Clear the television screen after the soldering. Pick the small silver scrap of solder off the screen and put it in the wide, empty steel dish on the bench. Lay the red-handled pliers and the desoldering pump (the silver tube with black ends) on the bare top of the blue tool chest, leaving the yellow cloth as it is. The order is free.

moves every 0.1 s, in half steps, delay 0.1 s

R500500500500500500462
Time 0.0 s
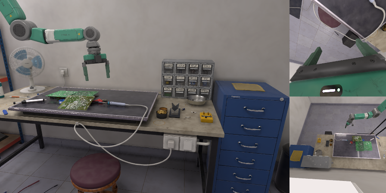C518 R438564508510599486580501560110e346501515

R498500505500496500500
R494498511500492500500
R491498524499482498500
R489496535497474497500
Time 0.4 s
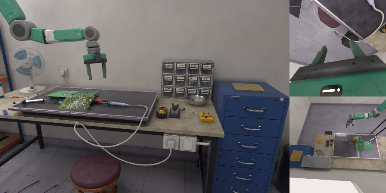C518 R438564510510599486578501563072e346501515

R485494546497468497500
R483494551497464497500
R481494552498462496500
R482494554498460496500
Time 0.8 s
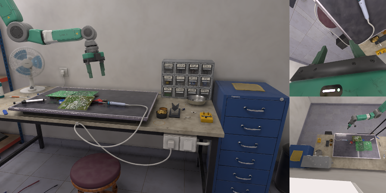C518 R435563519515598487561501579072e341503516

R483492551498462496500
R482494554498462496500
R482494554500462496500
R482494554500462496500
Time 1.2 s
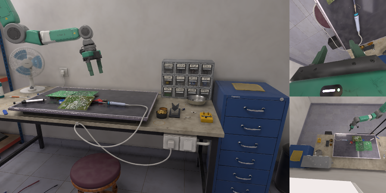C518 R431561531522597492534500594072e334505518

R484492553498462496500
R482494554498462496500
R480494555500462496500
R482492554500462496500
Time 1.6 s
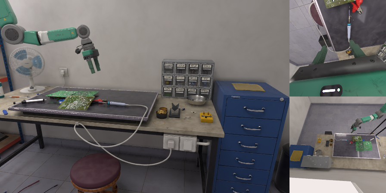C518 R428560541526597496511501599072e331506518

R482494554500462496500
R482494554502462495500
R483494547503468497500
R487496534501476497500
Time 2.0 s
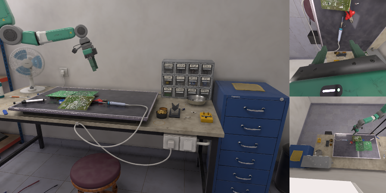C518 R425559552529596504485500599072e327507519

R492496527501482497500
R493496525502484499500e504500489
R494496522502484499500e511500480
R496494521501484497500e515498469
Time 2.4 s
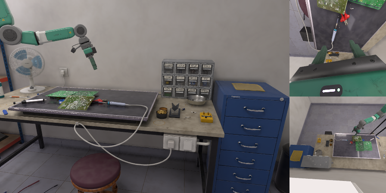C518 R423558558529595509472500596072e327507518

R490498526501482497500e516496462
R488498527501480497500e520496461
R485500526500478500500e519496463
R485496535502474499500e524492465
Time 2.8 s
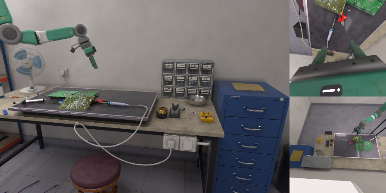C518 R421557563529595513458500591072e331506510

R485496541503472497500e531488460
R487496534503476497500e529488466
R489498525502482499500e523492477
Re512496488
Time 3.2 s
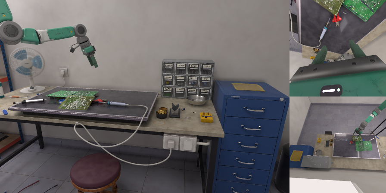C518 R419556570529594518445501584072e335505504

hold
R500500500
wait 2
R500502500
R500508500e500508500
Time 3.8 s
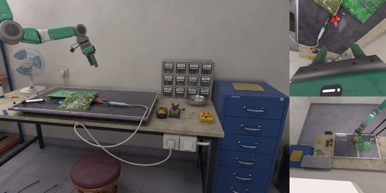C518 R418556571528594519443500582072e336504503

R500520500500498500500e500520500
R500532500e502534499
R500542500e500542500
R500552500e498546501
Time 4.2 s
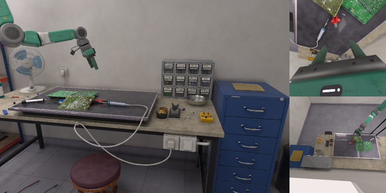C518 R418562571528594520442500582072e336510503

R500556500e498546501
R500550500e500546500
R500546500e500546500
R500546500e500546500
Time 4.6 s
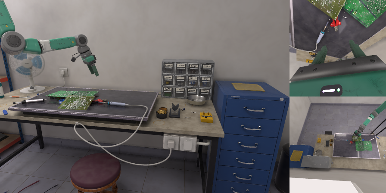C518 R418572571528594520442500582072e336517503

R500544500e500546500
R500544500e500546500
R500544500e500546500
R500546500e500546500
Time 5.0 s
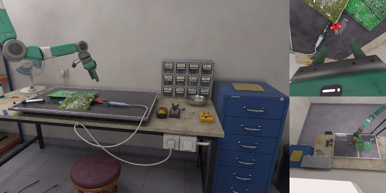C518 R418582571528594520442500582072e336528503

R500546500e500546500
R500544500e500546500
R500546500e500546500
R500546500e500546500
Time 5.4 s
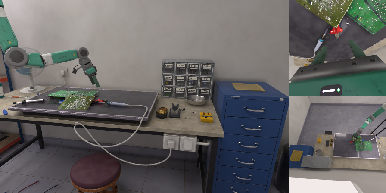C518 R418591571528594520442500582072e336538503

R500546500e500546500
R500546500e500546500
R500546500e500546500
R500540500e500544500
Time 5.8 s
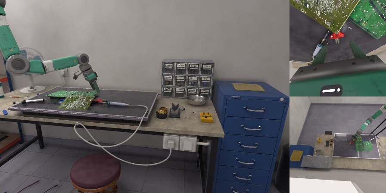C518 R418601571528594520442500582072e336547503

R500530500e502542499
R500518500e502528499
hold
hold
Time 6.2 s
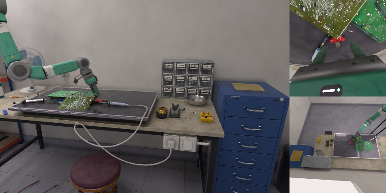C518 R418605571528594520442500582072e336553503

hold
hold
R507514506500502500500e521494493
R516528512500506500500e540486487
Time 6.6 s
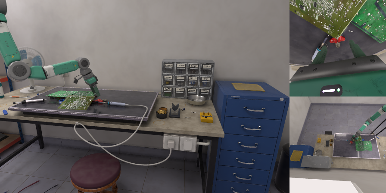C518 R418605571528594520442500582072e336553502

R522542514500506500500e555478482
R519550513500506500500e557474486
R516548511e552474488
R512536508e541478493
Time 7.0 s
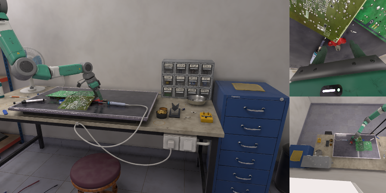C518 R422615574529594518446500584072e349548499

R508522503e529484492
R503512501e518488492
hold
hold
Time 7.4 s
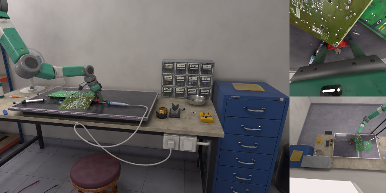C518 R423618574529594518446500584072e353545498

hold
R500500500500500500460
R500500500500500500460
R500500500500500500460
R500500500500500500490
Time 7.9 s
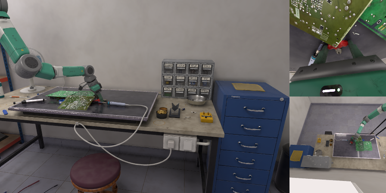C518 R423618574529594518446500584064e353545498

R503500501500500500490
R513494510500500500490
R526490519
R542490530
R551490537
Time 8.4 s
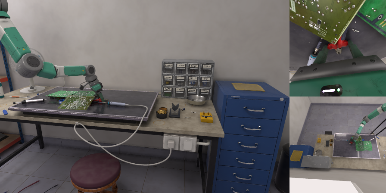C518 R427617577528594518446500584064e358542501

R555486541
R553478542
R541462532
R529440522
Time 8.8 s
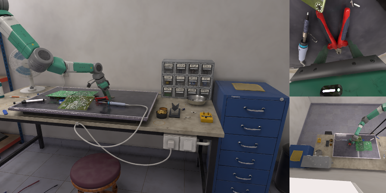C518 R436615583528594518446500584064e367537508

R517418514502510499500
R510406517502518499500
R500416535500526500500
R493436553500528500500
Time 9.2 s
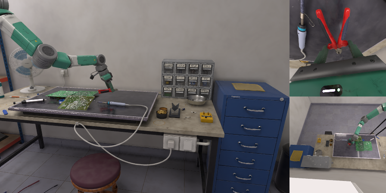C518 R441598588530594517453500588064e372532510

R487462574499528498500
R482482578499524498500
R483494566500518500500
R488498547500512500500
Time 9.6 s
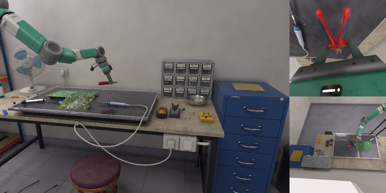C518 R439591600533594511468500595064e375530520

R496500521
hold
hold
hold
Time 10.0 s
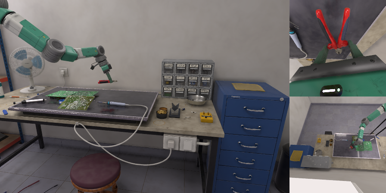C518 R437591606534594509473500596064e375528526

hold
B500499500
B500496500
B500491500
B501485500
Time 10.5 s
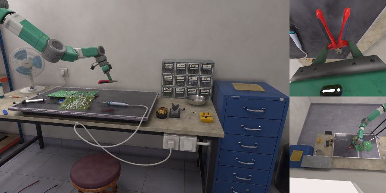C518 R438591606534594509473500596064e377528525

B501480500
B501475500
B501470500
B501466500
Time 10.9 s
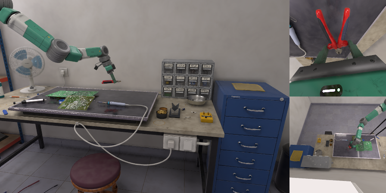C518 R447591605534594509473500596064e387528524

B501462500
B502457499
B502453499
B502449500
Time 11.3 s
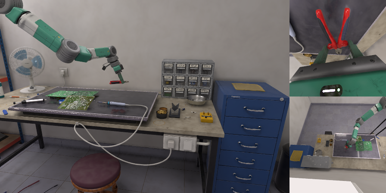C518 R464591602534594509474500596064e405528521

B502446500
B502443500
B503439500
B503436500
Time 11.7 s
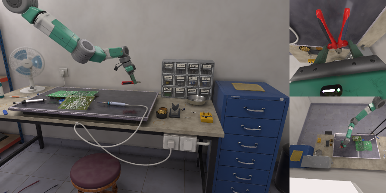C518 R487591597534594509474500596064e428528517

B502433499
B502431499
B503429500
B504427500
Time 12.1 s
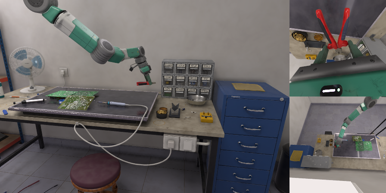C518 R516591592534594509474500596064e457528511

B503425500
B503425499
B503424499
B503423500
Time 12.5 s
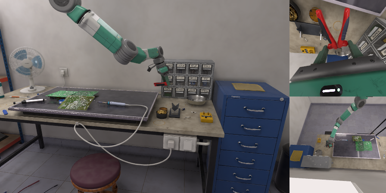C518 R547591587534594509474500597064e489528506

B503423500
B504423500
B504423499
B503425499
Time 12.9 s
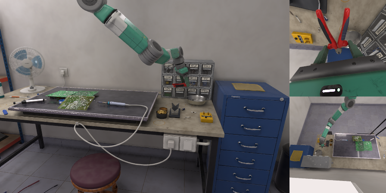C518 R579591581534594509474500597064e521528500

B503426500
B503428500
B503429500
B503432499
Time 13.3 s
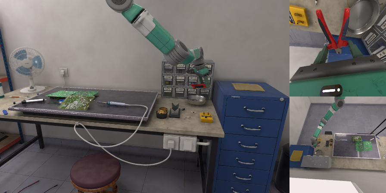C518 R607591576534594509474500597064e544528496

B503435499
B503438500
B503441500
B502444500
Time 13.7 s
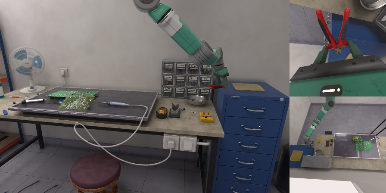C518 R635591571534594509474500597064e572528491

B502447500
B502451500
B502455499
B502460499
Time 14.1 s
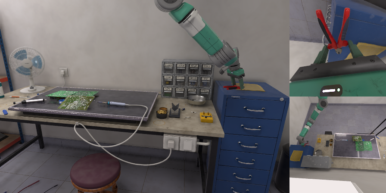C518 R657591567534594509474500597064e595528487

B502464500
B502468500
B501473500
B501478500
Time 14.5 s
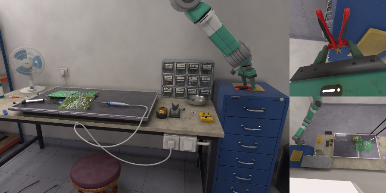C518 R674591564534594509474500597064e613528484

B501483500
B500488500
B500493500
hold
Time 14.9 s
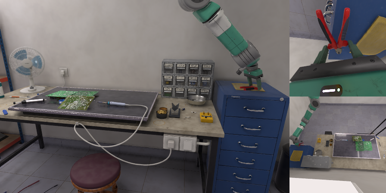C518 R681591563534594509474500597064e618528483

hold
hold
hold
R504498518500506500500
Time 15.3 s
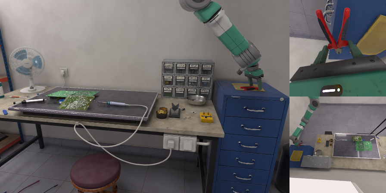C518 R681591563534594509474500597064e618528483

R507500536500512500500
R510508552500520500500
R511520550501522502500
R506538533501518502500
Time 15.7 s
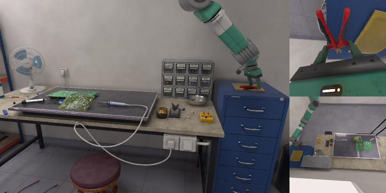C518 R682592569534594506482500598064e619525491

R502548514500512500500
R498544501500506500500
R500528500
R500512500
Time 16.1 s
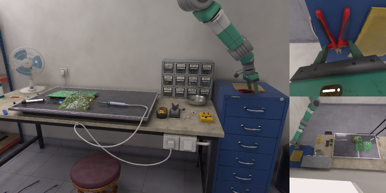C518 R683600573534594503491500600064e618522501

R500504500
hold
hold
R500502500500500500510
R500502500500500500509
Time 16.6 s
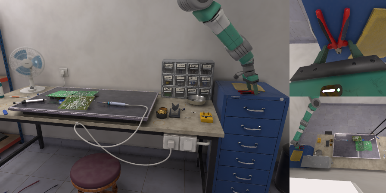C518 R683602573534594503491500600064e617522502

hold
hold
R500496500
R493482499
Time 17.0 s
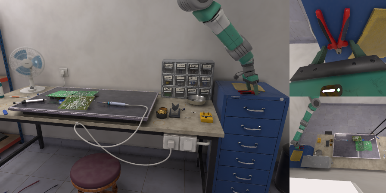C518 R683602573534594503491500600073e617522502

R487466499
R473448499500508504500
R459438501499518512500
R438446503499526518500
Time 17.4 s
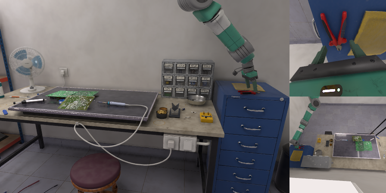C518 R680594573532595502495500600073e618523498

R423462508501532522500
R405482513502534523500
R397494519502534523500
R391500520503534523500e475522509
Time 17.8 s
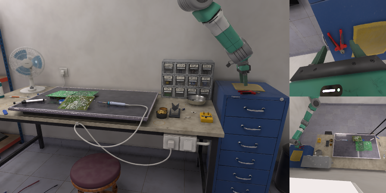C518 R661587575517599497519500598073e615527499

R391502520506536524500
R393502519506536524500
R390502522508534523500
R392502523509534520500
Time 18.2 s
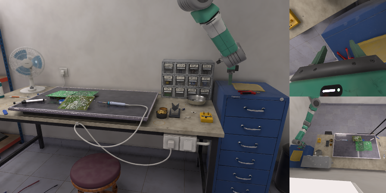C518 R639587580501600500542499591073e608533499

R394502523509534520500
R393500525512534521500
R395500524513534520500
R395500524514534518500
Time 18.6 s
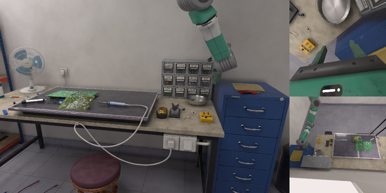C518 R621587585490599508561500580073e601538498

R397500524514534516500e449536483
R401500524515532515500
R411500522515528513500
R431498517511522510500
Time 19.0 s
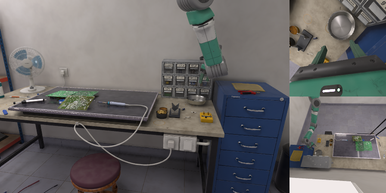C518 R598587590483596523579500562073e587547494

R455498513508514508500
R479500507504508505500
hold
R500500500
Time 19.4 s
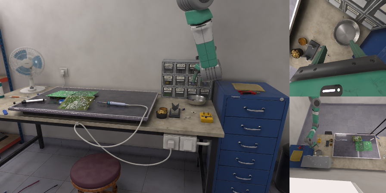C518 R592587592481594527583501556073e584549493

hold
hold
B500501502
B500505507
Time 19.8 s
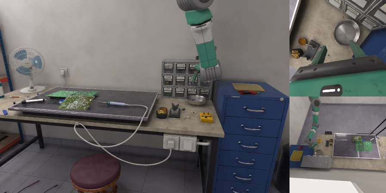C518 R592587592481594527583500556073e583549493

B500510515
B499515524
B499521532
B500527540
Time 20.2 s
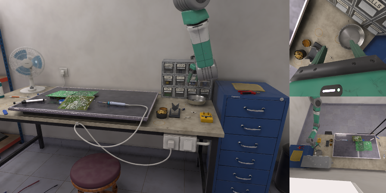C518 R582587594480594526580500560073e579549495

B501532547
B502537554
B503542560
B506547566
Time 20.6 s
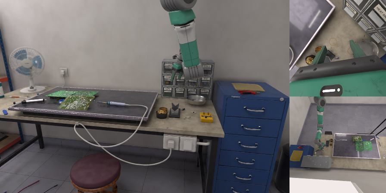C518 R544587601476594523569500573073e557549503

B509552572
B513555576
B517557578
B520559581
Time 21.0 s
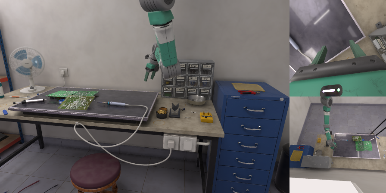C518 R493587605471594517551500586073e527549512

B525561584
B530560585
B533558585
B536555584
